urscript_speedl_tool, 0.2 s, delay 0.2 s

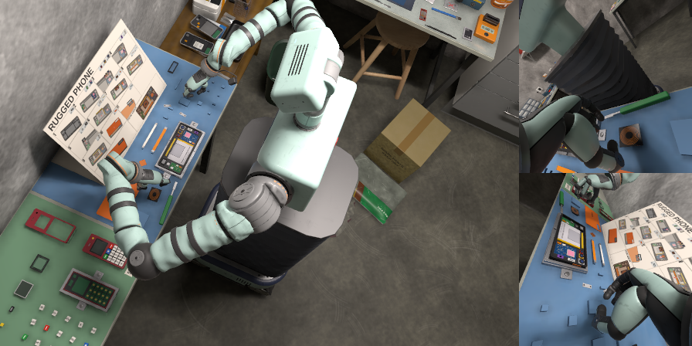R 30 1435 841, 1 100 0, -89 1 -46, 5, tips 14 27 91, 15 52 92, 5 36 62. L -81 1440 506, 0 100 1, -97 0 -25, 22, tips 13 -15 90, 14 -64 91, 5 -37 62. Base. Camera 2297, 16 92 37, 98 -17 0

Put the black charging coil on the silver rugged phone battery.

speedl(in_tool([0.000, 0.000, 0.000, 0.00, 0.00, 0.00]), a=5) # right
rq_move(241) # right
set_thumb([0.000, 0.000, 0.000]) # right
set_index([0.000, 0.000, 0.000]) # right
set_middle([0.000, 0.000, 0.000]) # right
speedl(in_tool([0.001, -0.006, 0.068, -0.01, 0.03, 0.94]), a=5) # left
rq_move(181) # left
set_thumb([0.000, 0.000, 0.000]) # left
set_index([0.000, 0.000, 0.000]) # left
set_middle([0.000, 0.000, 0.000]) # left
set_base([0.000, 0.000, 0.00])
